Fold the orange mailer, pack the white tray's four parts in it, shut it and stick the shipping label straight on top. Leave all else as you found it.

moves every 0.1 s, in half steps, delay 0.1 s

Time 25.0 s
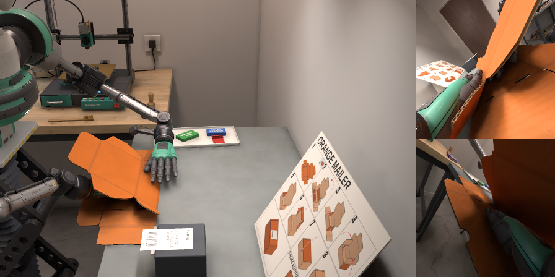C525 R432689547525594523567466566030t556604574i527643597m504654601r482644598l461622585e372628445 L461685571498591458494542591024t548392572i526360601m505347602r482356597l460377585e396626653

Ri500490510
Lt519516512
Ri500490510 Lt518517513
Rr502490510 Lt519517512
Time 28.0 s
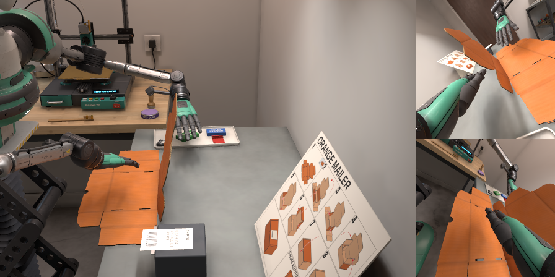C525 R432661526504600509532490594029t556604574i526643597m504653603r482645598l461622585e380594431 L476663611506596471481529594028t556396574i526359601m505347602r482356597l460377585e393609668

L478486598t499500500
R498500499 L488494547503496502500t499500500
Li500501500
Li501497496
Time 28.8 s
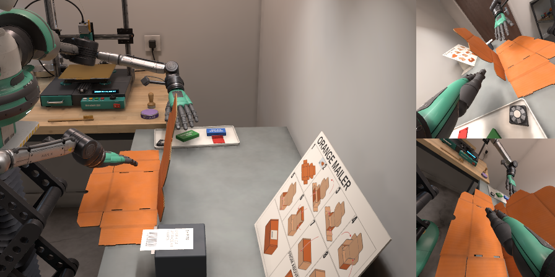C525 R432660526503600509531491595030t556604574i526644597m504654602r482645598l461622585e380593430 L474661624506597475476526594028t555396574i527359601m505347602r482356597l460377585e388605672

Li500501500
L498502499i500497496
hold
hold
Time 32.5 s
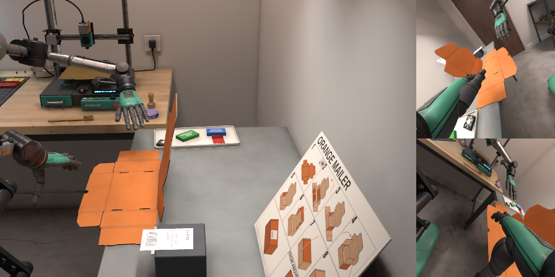C525 R396660525502600509526491596096t515466608i521627609m504628611r488629607l471620589e350593427 L430662624508597477469525592028t555396574i526360602m505347602r482356597l460377585e339602671

Rt500510507i500488509m500488509r500487509l501488509 L385542449510470503500i501497496
Rt500507504i500487508m500488508r500488508l500490507 L387544436504476501500i500501500
Rt500505503i500487508m500487507r500488507l499490506 L394548431500482500500i501497496
Rt500504503i500488506m500487504r500488504l500490505 L404548431498486499500
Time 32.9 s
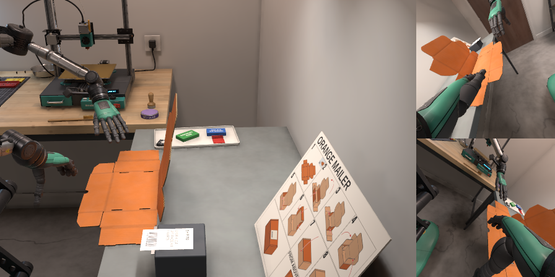C525 R395660525502600509526491596096t515477617i521613620m504614621r488614617l473604602e350593427 L410669616509598484452518586028t556396574i526360601m505347602r482356597l460377585e327593676

Rt500505503i500489503m500487502r500488502l500496502 L421542442498490499500
Rt500508504i500491501m500489500r500489500l500497501 L436534452498492499500i500497496
Rt500510504m500495500r500495500 L443530459498492499500
Rt500512503i500495500m500495500r500495500 L452528457498494499500i500501500
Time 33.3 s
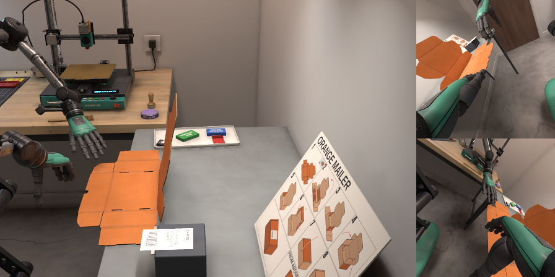C525 R396660525502600509526491596096t515485622i521597625m504596625r488597621l473593608e350593427 L392679603511598484445520581028t556396574i526359600m505347602r482356597l460377585e323590677

Rt500510502i500496500 L464526456500494500500i500497496
Rt500508501 L473524453500496500500
Rt500506500 L477522456500496500500
Rt500503500i500498500 L477524448498496499500e481562485
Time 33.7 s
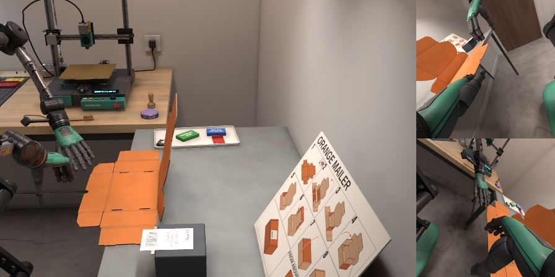C525 R396660525502600509526491596080t515498625i521593625m504593625r488594622l473591609e350593427 L384684593512598483442520579028t556396574i526360601m505347602r482356597l460377585e322596676

Rt500509501i500494501m500497500 L484532423500496500500
R510498500498498499500t500503500i500499500m500499500 L490542394500496500500i500501500
R556494504498492493500t499500500i500502500 L498542378501496498500i501497496
R603488506494488488500m500501500 L497540385
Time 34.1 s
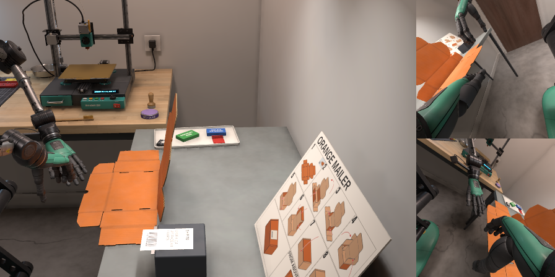C525 R396660525502600508525491596070t516504625i521589626m504591625r488593622l473591609e350593427 L382690579512598483440521578028t556396574i526360601m505347602r482356597l460377585e319613670

R629484508491484485500t500498500 L499524428
R631484510491484485500 L501508473
R629484511492484484500e573508553 Li500501500
R626490516491484485500e572506560 Li500497496
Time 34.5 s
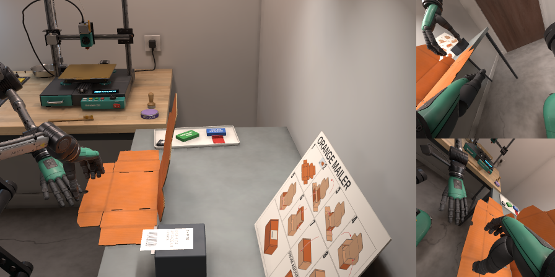C525 R420658526510599504514494599075t515502625i521592626m504592625r488593622l473591609e363597435 L382695563513598484439520577028t556396574i527359600m505347602r482356597l460377585e318629659

R620506529492486491500e578512578
R606526546494490501500
R580552556497494513500
R555566556498498522500
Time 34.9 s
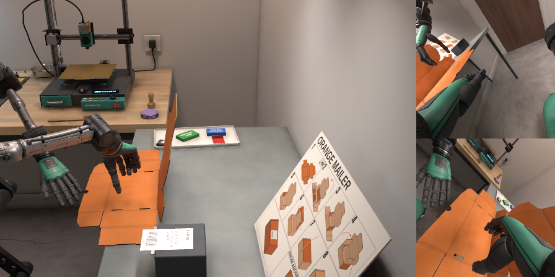C525 R446660534514599501504499600075t515502625i521592626m504592625r488593622l473591609e382601457 L381695564513598484440521577028t556396574i526359600m505347602r482356597l460377585e318629659

R533566536499500520500 Li500501500
R519556515499500514500
R508546499499500507500 Li500497496
R501532498
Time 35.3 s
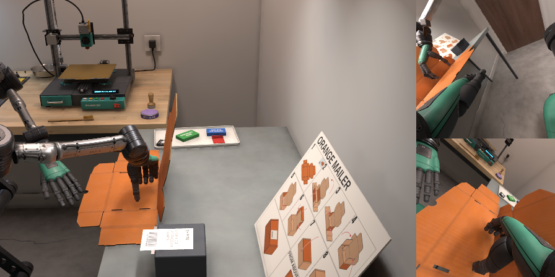C525 R452671540501600500503500600075t515502625i521592626m504592625r488593622l473591609e387606469 L382695564513598484440521577027t556396574i526362603m505347602r482356597l460377585e318629659

R498518499
hold
Rm499502501
hold
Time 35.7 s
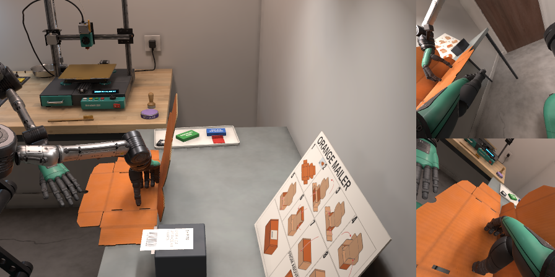C525 R452673540501600500503499600076t515501625i521592626m505591625r488593622l473591609e387607472 L381695564513598484440521577028t556396574i526360601m505347602r482356597l460377585e318629659

Rt500501500
Rm499503501
L503500500
Rm499503501
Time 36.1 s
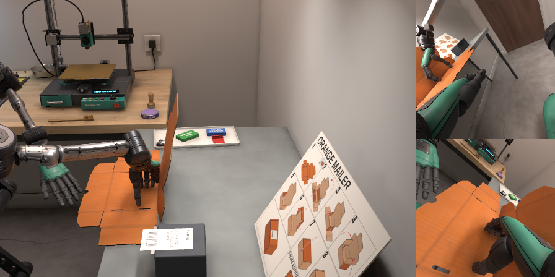C525 R452673541501600501503499600076t515501625i521592626m504591625r488593622l473591608e387607471 L381695564513598484440521577028t556396574i526360601m505347602r482356597l460377585e318629659

Rm499504501
hold
Rt500501499
Rm499504501 L503500500
R500520497t501501500m499504501 L527498498
R500524497m499504501 L564498497
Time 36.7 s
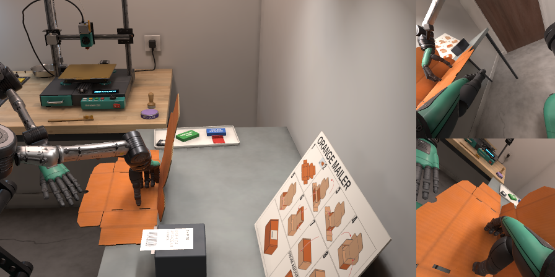C525 R452673540501600501503499600076t515501624i521592626m504592625r488593622l473591608e387608471 L381695564513598484440521577028t556396574i526360601m505347602r482356597l460377585e318629659

R500528497 L579484497
L570464499
L547444499
Rm500505502 L536426500
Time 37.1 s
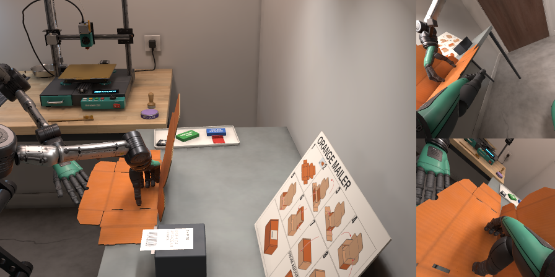C525 R453673541501600501503499600076t515501624i521592625m503591625r488593622l473591608e387608472 L393692563513598484440520577028t556396574i526360601m505347602r482356597l461378586e327630657

L538422500l499499498
L550428502l499498497
Rm501506502 L567448502
R494528495498500503500 L582464504l497494494
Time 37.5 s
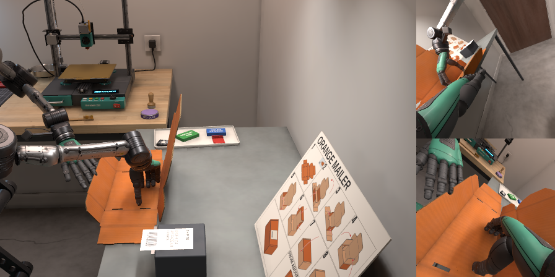C525 R453673541502600501503499600075t516502624i521592625m503592625r488593622l473591608e387608472 L400679563512598484440520577028t556396574i526360601m505347602r482356597l462381589e333627659

Rt499500501 L586492505r500500501l496494493
L580516505l496496495
Rm502505501 L556540504r497499499l498500499
L526554503r496498498l500501500
